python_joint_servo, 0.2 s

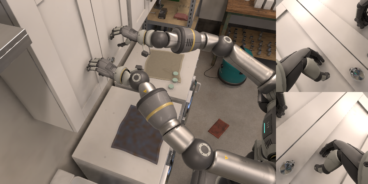R joints 109 25 -92 58 -143 37 -119, 805 -143 639, 76 3 -65, 65 2 76, 32, tips 12 16 104, 18 62 105, 3 60 104, -10 63 102, -23 64 92. L joints 109 14 -92 52 37 -36 62, 805 47 640, 76 -9 -64, -64 7 -76, 32, tips 13 -16 105, 18 -62 105, 4 -60 104, -10 -63 102, -23 -65 92. Torso joints 367. Camera 425 546 1239, 24 -58 -78, -94 -34 -3
right.servo_j([1.900, 0.428, -1.602, 1.008, -2.489, 0.639, -2.075])
right.gripper.move(0.032)
right.move_thumb(0.012, 0.016, 0.104)
right.move_index(0.018, 0.062, 0.105)
right.move_middle(0.003, 0.060, 0.104)
right.move_ring(-0.010, 0.063, 0.102)
right.move_little(-0.023, 0.064, 0.092)
left.servo_j([1.899, 0.247, -1.601, 0.911, 0.651, -0.637, 1.089])
left.gripper.move(0.032)
left.move_thumb(0.013, -0.016, 0.105)
left.move_index(0.018, -0.062, 0.105)
left.move_middle(0.004, -0.060, 0.104)
left.move_ring(-0.010, -0.063, 0.102)
left.move_little(-0.023, -0.065, 0.092)
torso.move(0.367)

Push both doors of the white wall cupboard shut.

right.servo_j([1.894, 0.412, -1.604, 0.972, -2.477, 0.620, -2.091])
right.gripper.move(0.033)
right.move_middle(0.003, 0.063, 0.105)
left.servo_j([1.892, 0.224, -1.602, 0.862, 0.666, -0.616, 1.069])
left.gripper.move(0.034)
left.move_middle(0.004, -0.063, 0.105)
